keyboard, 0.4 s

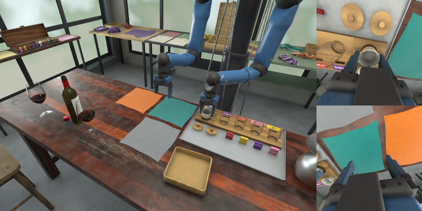R 22 598 953, 0 100 0, -80 0 60, 94. L 282 659 831, 0 100 0, -86 0 51, 59. Base. Camera 724, -1 59 81, 100 1 0

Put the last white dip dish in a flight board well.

L> d1 f9 w1 x5
